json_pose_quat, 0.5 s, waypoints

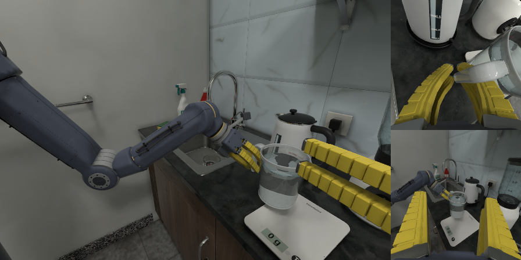R 551 -290 451, 51 86 -7, 86 -51 -8, 110. L 678 -35 247, 61 -40 -69, -17 -91 37, 8. Camera 283 -355 572, 45 81 -39, 87 -50 -3
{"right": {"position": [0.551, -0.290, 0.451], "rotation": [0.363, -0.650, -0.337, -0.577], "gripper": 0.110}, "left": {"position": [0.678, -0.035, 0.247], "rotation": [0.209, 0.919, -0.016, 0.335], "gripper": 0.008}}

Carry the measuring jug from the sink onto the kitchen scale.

{"left": {"position": [0.686, -0.106, 0.251], "rotation": [0.245, 0.912, -0.059, 0.325], "gripper": 0.000}}
